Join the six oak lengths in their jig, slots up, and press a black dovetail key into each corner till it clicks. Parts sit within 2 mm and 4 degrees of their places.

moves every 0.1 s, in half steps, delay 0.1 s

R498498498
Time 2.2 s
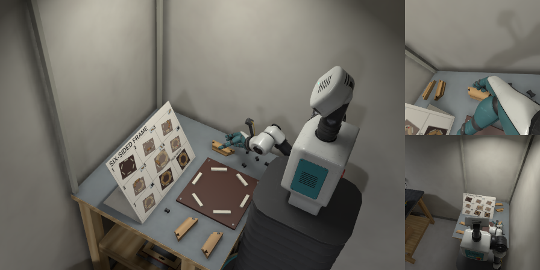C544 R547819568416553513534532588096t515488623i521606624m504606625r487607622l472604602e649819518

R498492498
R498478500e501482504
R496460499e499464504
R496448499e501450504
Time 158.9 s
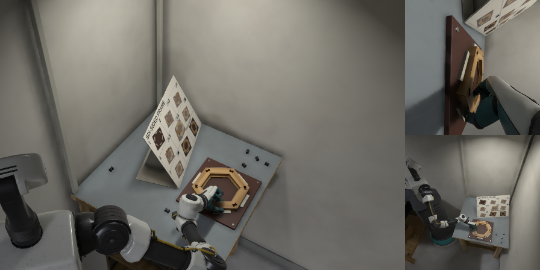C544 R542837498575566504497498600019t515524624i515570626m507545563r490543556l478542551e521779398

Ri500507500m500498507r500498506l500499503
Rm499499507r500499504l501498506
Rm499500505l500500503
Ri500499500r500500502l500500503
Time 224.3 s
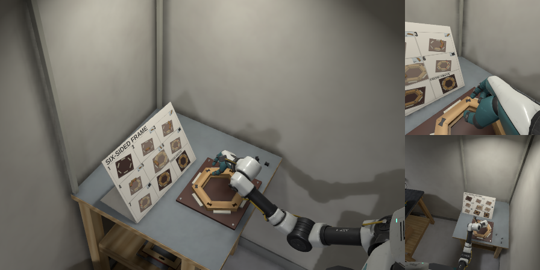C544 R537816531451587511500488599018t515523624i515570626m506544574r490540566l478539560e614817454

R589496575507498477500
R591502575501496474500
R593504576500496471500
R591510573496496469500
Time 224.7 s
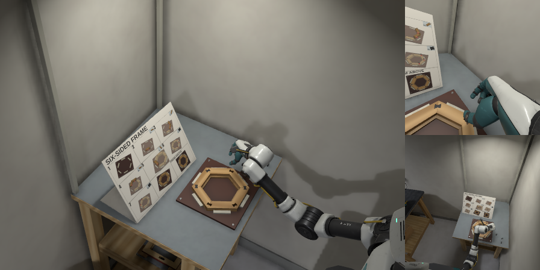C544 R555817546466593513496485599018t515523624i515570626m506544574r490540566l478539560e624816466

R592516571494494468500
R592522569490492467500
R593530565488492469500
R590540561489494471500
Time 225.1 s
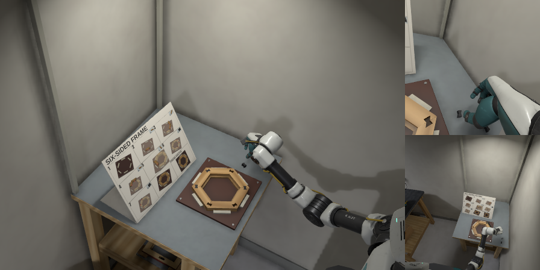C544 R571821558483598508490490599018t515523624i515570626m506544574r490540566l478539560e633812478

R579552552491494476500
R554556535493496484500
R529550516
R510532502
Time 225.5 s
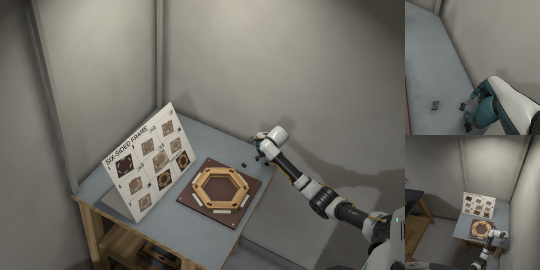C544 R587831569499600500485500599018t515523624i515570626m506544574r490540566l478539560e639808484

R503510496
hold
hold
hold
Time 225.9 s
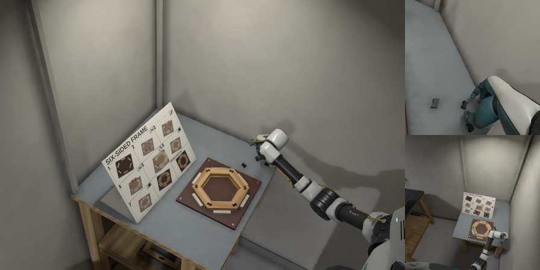C544 R588835569500600500485500599018t515523624i515570626m506544574r490540566l478539560e640809483

R498508500500498498500
R496518501
R496522501500498500500
R498516498
R503512496
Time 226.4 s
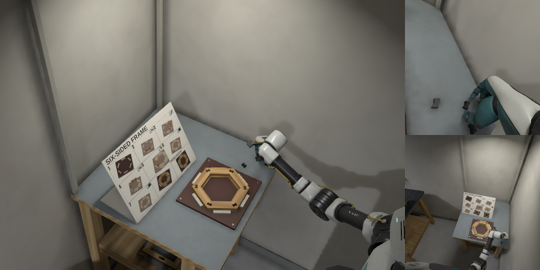C544 R588838570500600500484500599018t515523624i515570626m506544574r490540566l478539560e639809483

R503510496
hold
hold
hold
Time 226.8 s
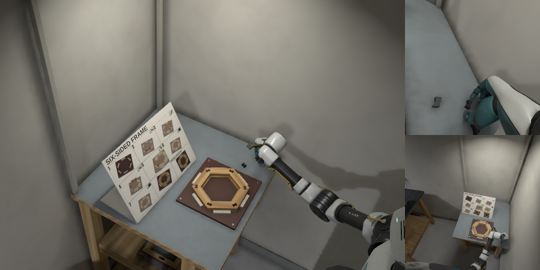C544 R588841570500600500484500599018t515523624i515570626m506544574r490540566l478539560e640810482

Rt499505500i500493500
hold
Rt500505500i501493499
Rt500504500i501493499
Rt500504500i500494500
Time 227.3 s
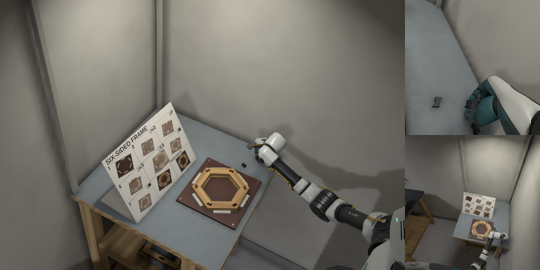C544 R588841570500600500484500599011t515528624i515564626m506544574r490540566l478539560e640810482

Rt500504500i500496500
Rt500502499i500498499
Rt501506498i501494497m500500498r500500499l501500498
Rt501510497i502490496m500500497r500500497
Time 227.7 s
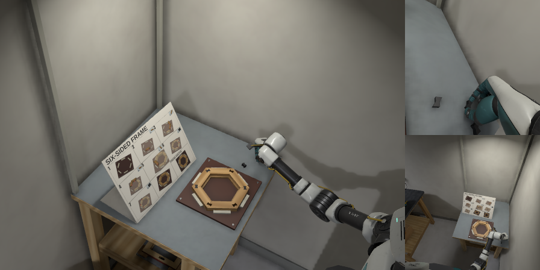C544 R588841570500600500484500599007t515530625i515560626m506544574r490540566l478539560e640810482

Rt501511497m500500497l501500497
R501492496t501511497m500500497r500500497
R497474495500498500500m500500497r500500497l500500497
R492450490502496500500m500500497
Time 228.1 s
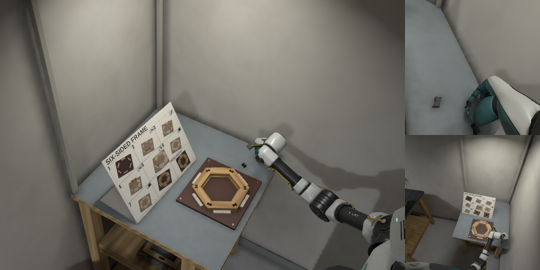C544 R588841570500600500484500599006t515531624i516559625m506544572r491540563l479539557e640810482

R473428472506490499500m500500497r500500497l500500498
R456422453508484500500m500500497r500500497l500501498
R438432433512478502500
R434444424513476505500m500500497r499501498l500501498
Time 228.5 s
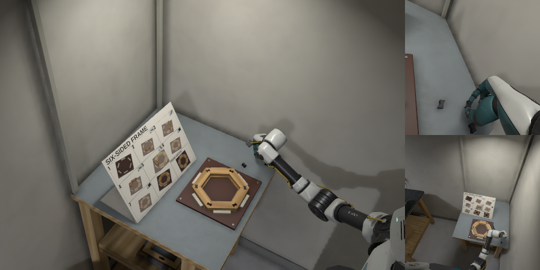C544 R583830566500600503478497597006t515531624i516559625m506544567r491540559l479540554e637810482

R431458417513472507500
R431458415513470509500
R432464413511468508500m500501498r500501499l500501499
R432470411509470506500
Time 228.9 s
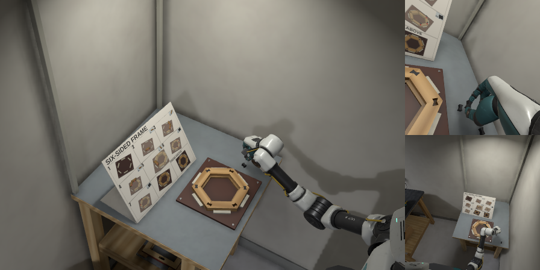C544 R569821551495599512461487591006t515531624i516559625m506544565r490541557l478541552e633815475

R432476409507470505500
R433482407504470503500r500502499
R435486407500468500500
R433488407496468497500
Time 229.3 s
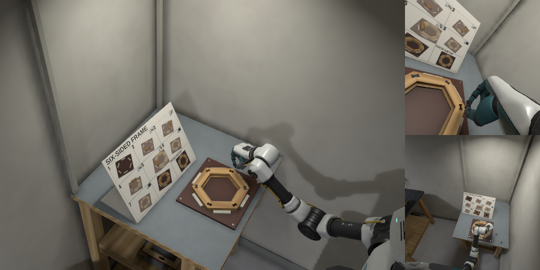C544 R556817535489598515444481581006t515531624i516559625m506545563r490542556l478542552e626819466

R433494407493468495500
R435500406492468490500
R437508406490468488500
R440516411491468486500
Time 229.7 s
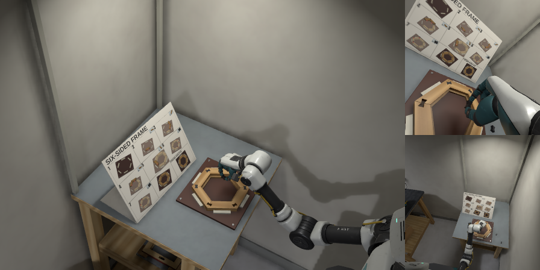C544 R543816517490599509428486568006t515531624i516559625m506545563r490543556l478542551e616818456

R447534418491468486500
R457550430490470488500
R474556454494480491500
R490550478
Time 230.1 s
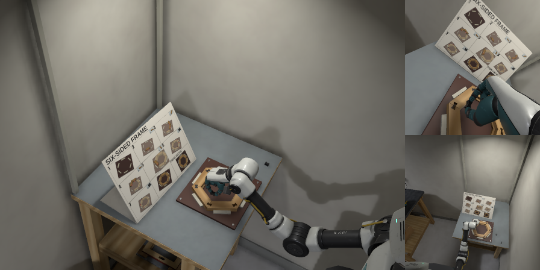C544 R532823501498600502414498551006t515531624i516559625m506545563r490543556l478542551e609815447

R500530492498498500500
hold
hold
hold
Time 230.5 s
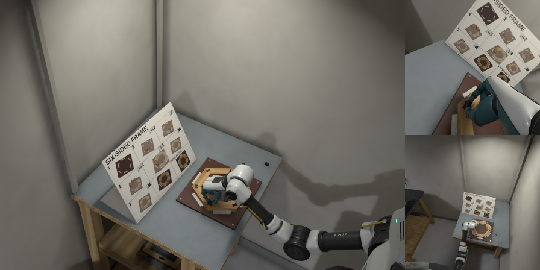C544 R531830498500600500412500548006t515531624i516559625m506545563r490543556l478542551e609817445

hold
hold
R500496498
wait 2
R498500498502502498500
R498504498504504499500
R498506498
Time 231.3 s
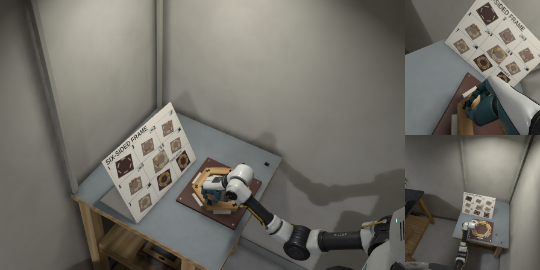C544 R531830498500600500412500548006t515531624i516559625m506545563r490543556l478542551e609817445

R500506498
R500504498
R502504498
R502502498
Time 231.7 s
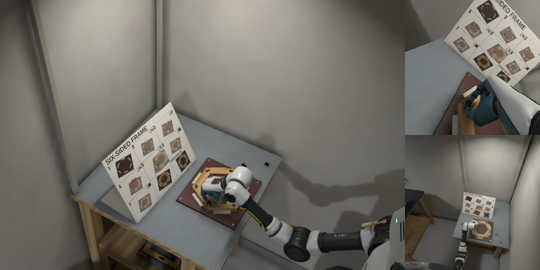C544 R531832498501600501413500549006t515531624i516559625m506545563r490543556l478542551e609817444

R500502498
hold
hold
hold
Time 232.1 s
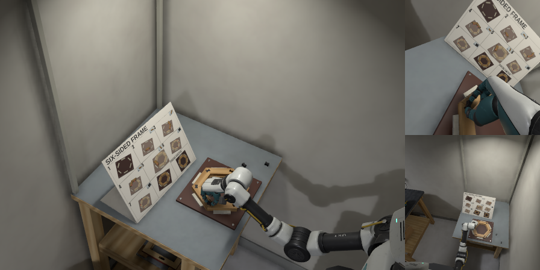C544 R531833499501600501413500549006t515531624i516559625m506545563r490543556l478542551e610818444

Rt502508498i501493498
Rt500503499i500498499
Rt500499500i500501500
Rt500497500i500503500
Rt500495500i500505500
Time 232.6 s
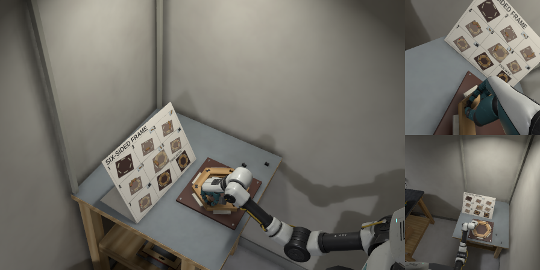C544 R531833499501600501413500549008t515530624i516560625m506545563r490543556l478542551e610818444

Rt500493500i499508500m500498503r500498504l500499501
Rt500496500m500499503r500499504l501497503
Rm500499508r500498507l500499504
R503494496m500499507l500499503
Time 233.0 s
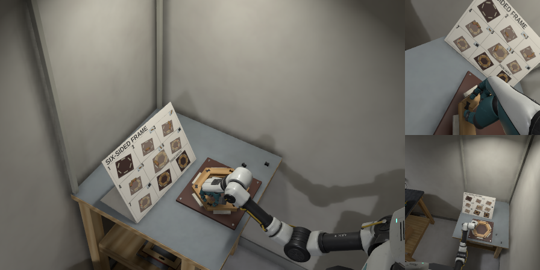C544 R531833499501600501413500549016t515524624i516567625m506544565r490542558l478541552e610818444

R507486493m500500506r500500504l500500502
R512476490r500500502l500500502
R519472487m500500502r500500502
R524476484m500500502l501500502
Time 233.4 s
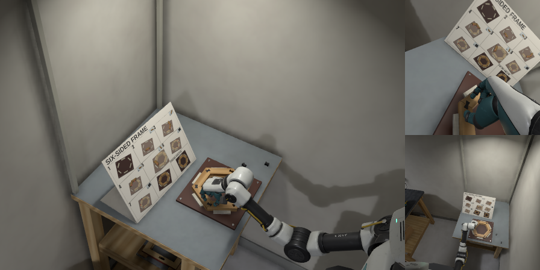C544 R532831498500600501413500550017t515524624i515569625m507543572r490541564l478539556e610818444

R525486485r500500502
R521494486r500500501l500500502
R514504491
R505512493l500500501
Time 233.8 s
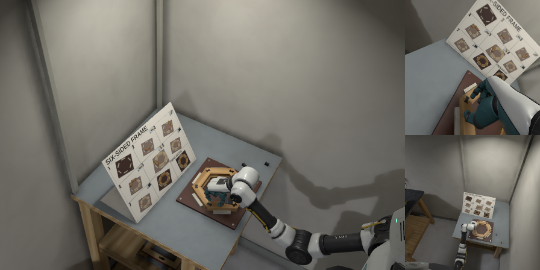C544 R536829496500600501413500550017t515524624i515569625m507543574r490540566l479539558e611820443

R501516496
R500516498
R502516498
R502514498
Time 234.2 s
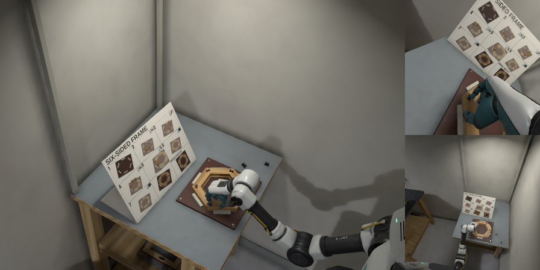C544 R536832495501600501413500549017t515524624i515569625m507543574r490540566l478540559e613822442

hold
Ri500501500
hold
Ri500501501
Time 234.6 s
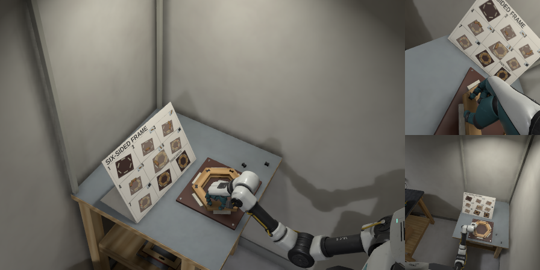C544 R536834495500600501413500549017t515524624i515569625m507543574r490540566l479540559e614822442

hold
R501502496
R501504496
hold
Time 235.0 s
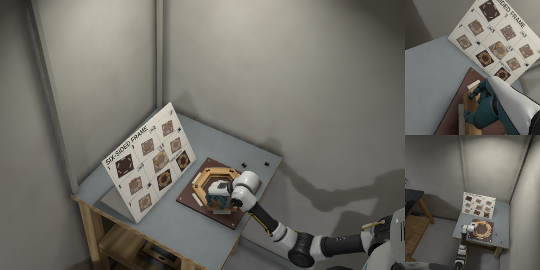C544 R536834495500600501413499550017t515524624i515569626m507543574r490540566l479540559e614822441

Ri499502500
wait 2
R502480500498502500500
R503454505500508500500
R505430515501518506500
R512426523500528512500i500499500
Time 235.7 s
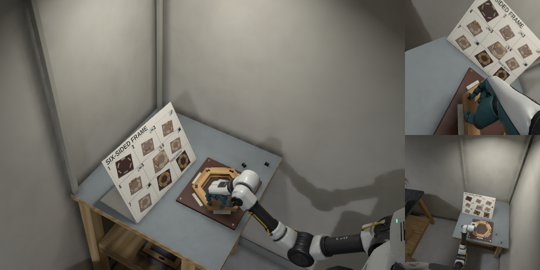C544 R537831496500600501414499551018t515524624i515571626m507543574r490540566l479540559e613821442

R517440530501536516500
R518456532501538516500
R518470532501538516500
R519474536501536516500
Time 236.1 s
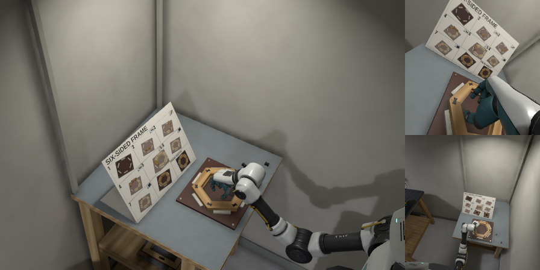C544 R538820501492600502425493566018t515524624i515570626m507543574r490540566l479540559e612820444

R521480539501536516500
R523482539501538516500
R523484539501538516500
R525486540503538515500
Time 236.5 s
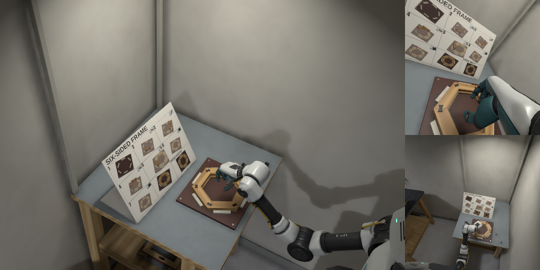C544 R542816509481598506447485584018t515524624i515570626m507543574r490540566l479540559e614821447

R526488542503538515500
R526492544501538515500
R526494544501538516500
R528498544501538515500
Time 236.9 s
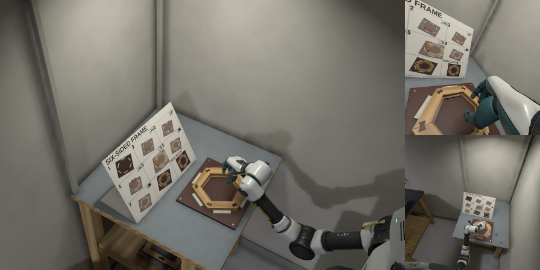C544 R547814518473595513472480594018t515524624i515570626m507543574r490540566l479540559e617822449

R528500542499538514500
R526500544499538514500
R526500544499538514500
R528502546498540512500
